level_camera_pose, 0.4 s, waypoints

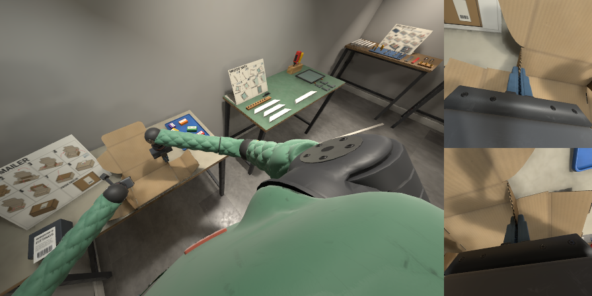R -342 771 510, 2 100 -3, 81 0 59, 3. L -541 764 358, -43 68 60, 81 0 59, 2. Base. Camera 845, 0 79 62, 100 0 0
R414693378502600497581500559003 L365691340457568560581500559002 B500500500

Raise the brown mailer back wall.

R415694377503600496581500558000 L365691339458569558581500559042
